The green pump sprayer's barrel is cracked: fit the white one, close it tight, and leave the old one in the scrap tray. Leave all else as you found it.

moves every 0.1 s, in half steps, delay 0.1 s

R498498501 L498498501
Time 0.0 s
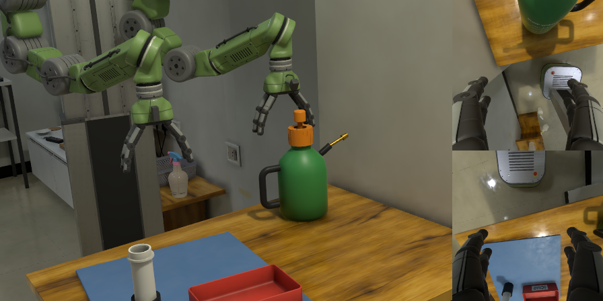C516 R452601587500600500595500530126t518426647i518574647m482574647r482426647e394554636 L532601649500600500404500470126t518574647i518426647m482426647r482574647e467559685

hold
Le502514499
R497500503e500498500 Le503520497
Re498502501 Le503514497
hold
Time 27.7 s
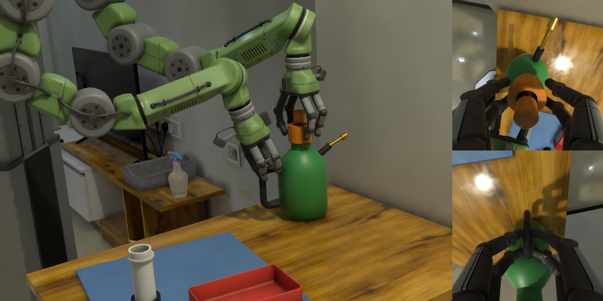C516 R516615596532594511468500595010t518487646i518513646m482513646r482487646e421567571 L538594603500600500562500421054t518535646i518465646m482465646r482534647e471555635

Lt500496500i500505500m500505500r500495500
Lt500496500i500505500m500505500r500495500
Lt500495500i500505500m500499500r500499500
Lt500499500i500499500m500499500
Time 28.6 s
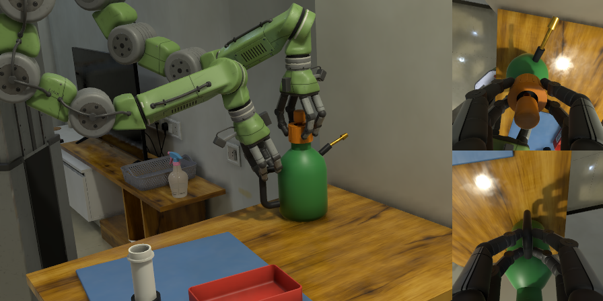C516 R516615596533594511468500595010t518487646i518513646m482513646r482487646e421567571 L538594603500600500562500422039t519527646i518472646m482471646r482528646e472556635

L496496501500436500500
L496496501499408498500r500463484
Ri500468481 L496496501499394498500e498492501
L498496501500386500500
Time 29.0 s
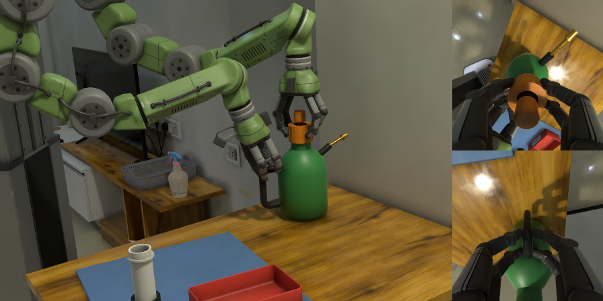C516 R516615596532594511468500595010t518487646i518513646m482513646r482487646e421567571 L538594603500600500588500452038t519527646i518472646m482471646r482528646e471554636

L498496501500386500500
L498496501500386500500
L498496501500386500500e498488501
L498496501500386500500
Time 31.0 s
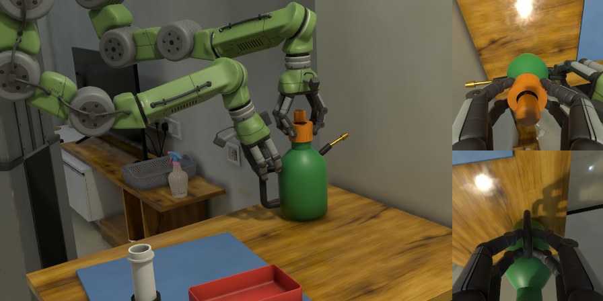C516 R516615596532594511468500595010t518487646i518513646m482513646r482487646e421566571 L537594603500600500408500460038t519527646i518472646m482472646r482528646e468538637

L498496501500392500500e504498499
L498496501500408500500
L498498501500434500500
L498498501502466499500
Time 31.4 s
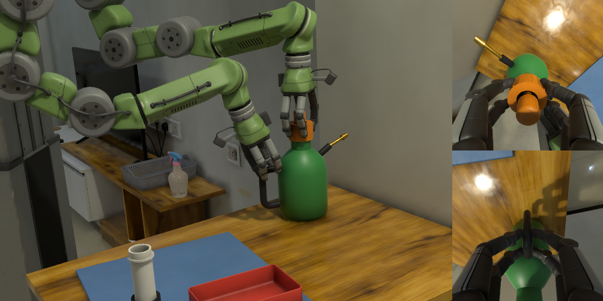C516 R516615596532594511468500595010t518487646i518513646m482513646r482487646e421566571 L538593603500600500460500408038t519527646i518472646m482472646r482528646e468536637

hold
hold
hold
Re502498499 L496482501e502504499
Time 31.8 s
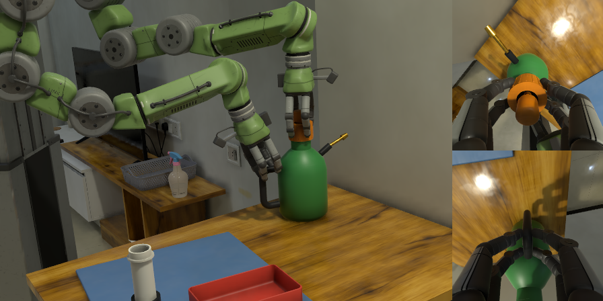C516 R516615596532594511468500595010t518487646i518513646m482513646r482487646e421566571 L538593603500600501474501403038t519527646i518472646m482472646r482528646e468535637

L496464501e502498499
L498452501e504488499
L498446501
L498438501
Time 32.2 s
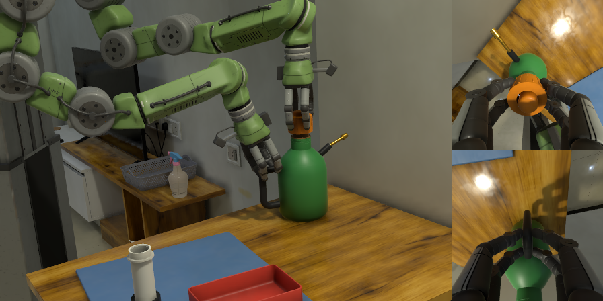C516 R516615596532594511468500595010t518487646i518513646m482513646r482487646e421566571 L538587603500600501474501403038t519526646i518472646m482472646r482528646e468534637

L496432501i501536484m501537484r501463484
L496440501i501536484m501537484r501463484e506470498
L496456501i501536484m501537484r501463484e508486498
L498476501500500500500i501536485m501536485r501463485
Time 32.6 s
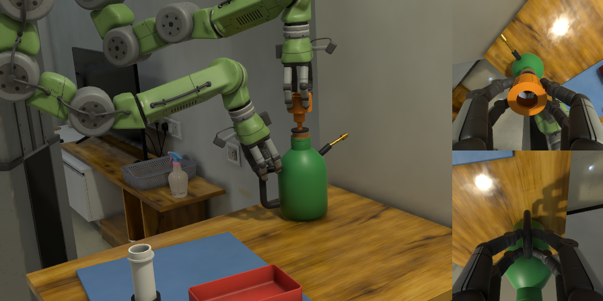C516 R516615596533594511468500595010t518487646i518513646m482513646r482487646e421566571 L538575603500600501474501403038t519526646i518472646m482472646r482528646e469527636

Li501536485m501536485r501463485
Li501536484m501537484r501463484
Li501536484m501537484r501463484
L496498501500504500500i501536484m501537484r501463484
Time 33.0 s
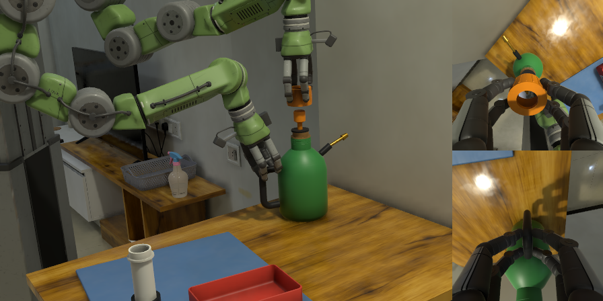C516 R516615596532594511468500595010t518487646i518513646m482513646r482487646e421566571 L538572603500600501474501403038t519526646i518472646m482472646r482528646e470526636

L498498509500524500500i501536485m501536485r501463485
L503498518500550500500i501536485m501536485r501463485
L507500529500578500500i502536484m502537484r502463484
L508500535500598500500i502536484m502537484r502463484
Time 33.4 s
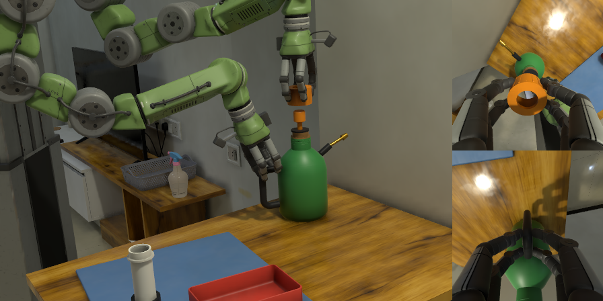C516 R516615596532594511468500595010t518487646i518513646m482513646r482487646e421566571 L538572605500600501452501412038t519526646i518472646m482472646r482528646e470527637

L508500539500608500500i502536484m502537484r502463484
L509500537500612500500i502536484m502537484r502463484e507506517
L509502537500612500500i502536485m502537485r502463485e505500517
L508504535500612500500i502536485m502537485r502463485e505500515
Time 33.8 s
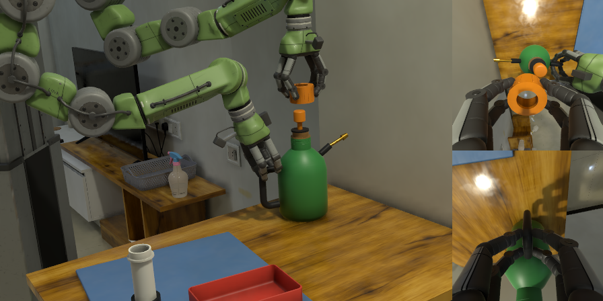C516 R516615596532594511468500595010t518487646i518513646m482513646r482487646e421566571 L541572613500600500405500470038t519526646i518472646m482472646r482528646e471530640

L506510534500614500500i502536484m502537484r502463484e505508515
L507510531500614500500i502536484m502537484r502463484
L507516531502614499500i502536484m502537484r502463484e506516513
Re502496501 L507520529502612499500i502536484m502537484r502463484e507524510
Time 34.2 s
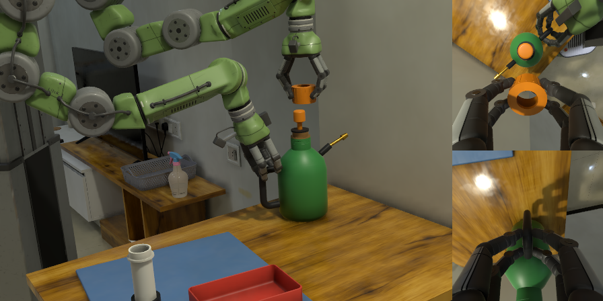C516 R516615596532594511468500595010t518487646i518513646m482513646r482487646e421566571 L543575620500600500412500548038t519526646i518472646m482472646r482528646e471532643

Re502494499 L504526528500612500500i502536484m502537484r502463484e507530510
L504530526500614500500i502536484m502536484r502463484
L505536524500614500500i502536485m502536485r502463485
L504540522502612499500i502536485m502537485r502463485
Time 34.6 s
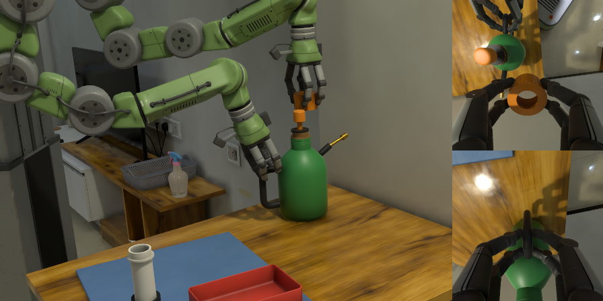C516 R516615596533594511468500595010t518487646i518513646m482513646r482487646e421565570 L544581625500600500473500596038t519527646i518472646m482472646r482528646e472538646

L504542520502612499500i502536484m502537484r502463484
L504544520500614500500i502536484m502537484r502463484
L503544518500614500500i502536484m502536484r502463484
L503546516500612500500i502536485m502536485r502463485
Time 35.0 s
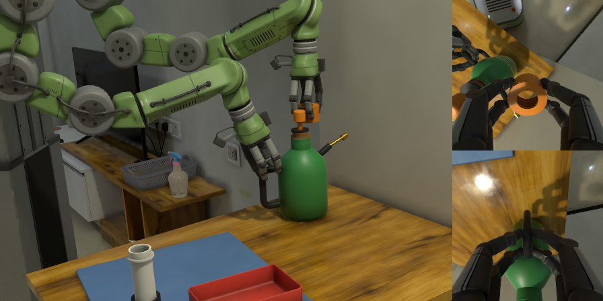C516 R516615596532594511468500595010t518487646i518513646m482513646r482487646e421565570 L546590630500600500551500586038t519527646i518472646m482472646r482528646e473547648

Re504508501 L500552515499608498500i502536485m502536485r502463485e503522503
L500562515499604498500i502536484m502536484r502463484
L499582511501594498500i502536484m502537484r502463484
L500602506501582498500i502536484m502536484r502463484
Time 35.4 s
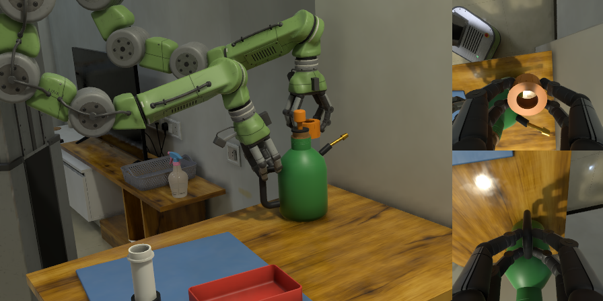C516 R516615596533594511468500595010t518487646i518513646m482513646r482487646e421566571 L546602633500600500596500528038t519527646i518472646m482472646r482528646e473554649

L499612502500560500500i502536485m502536485r502463485
L498614501500540500500i502536485m502536485r502463485
L498608499499520498500i502536484m502536484r502463484
L498596499i502536484m502536484r502463484
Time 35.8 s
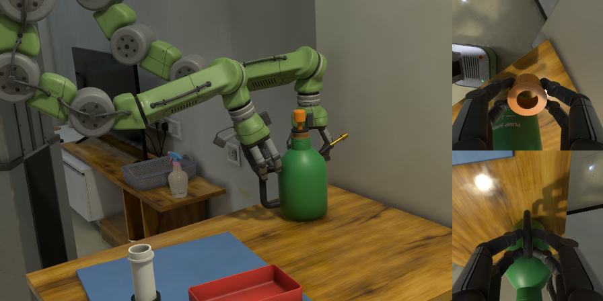C516 R516615596532594511468500595010t518487646i518513646m482513646r482487646e421566571 L547625633499600501599501490038t519527646i518472646m482472646r482528646e472562650

L498572499i502536484m502536484r502463484
L498550499i502536485m502536485r502463485
L498534499i502536485m502536485r502463485
L496528499i503536485m503536485r503463485
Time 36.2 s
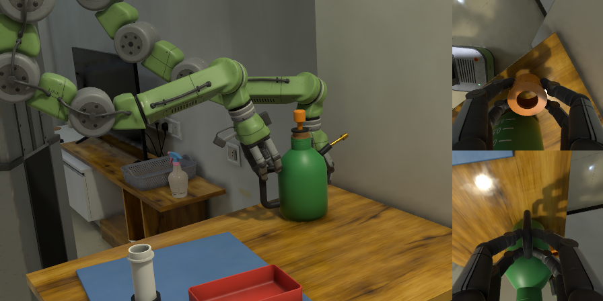C516 R516615596532594511468500595010t518487646i518513646m482513646r482487646e421566571 L547640633500600500599501489038t519527646i518472646m482472646r482528646e472564650

L498514501i503536484m503536484r503463484
L498504499i503536484m503536484r503463484
Li503536485m503536485r503464485
Li503536485m503536485r503464485
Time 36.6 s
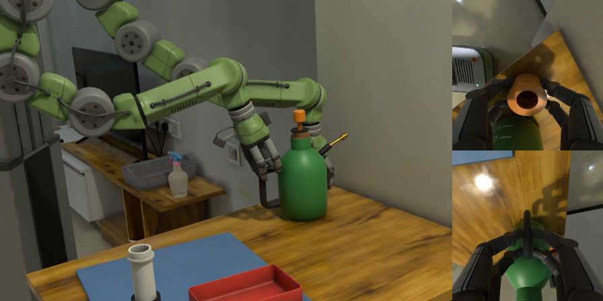C516 R516615596533594511468500595010t518487646i518513646m482513646r482487646e421566571 L547642633500600500599500489038t519526646i518472646m482472646r482528646e472564650

L498498501i503536485m503536485r503464485
Li503536485m503536485r503464485
Li503536485m503536485r503464485
Li503536485m503536485r503464485
Lt499479492i502531488m502532488r502468488
Lt499491498i501514497m501514497r501486497
Lt500501500i500500501m500500501r500500501
Lt500501500i500499500m500499500r500501500
